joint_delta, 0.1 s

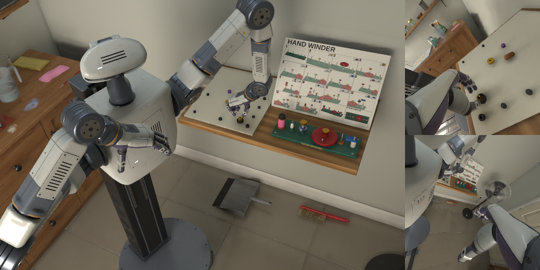R joints -67 130 126 118 -49 89 -172, 299 -118 458, -1 0 -100, 18 98 0, 96, tips 15 -12 123, 21 106 124, 4 106 125, -13 107 122, -28 104 102. L joints -24 137 -60 129 134 -37 173, 71 493 57, 0 1 -100, 95 30 0, 24, tips 15 -27 125, 23 -66 126, 6 -67 126, -10 -40 66, -21 -39 59. Torso joints 695. Base. Camera 935 -439 1186, -55 46 -70, 70 71 -9

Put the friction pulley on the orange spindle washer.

L501494500495501498498501t500500500i500500500m500500500r500500501l500500501 B500500500
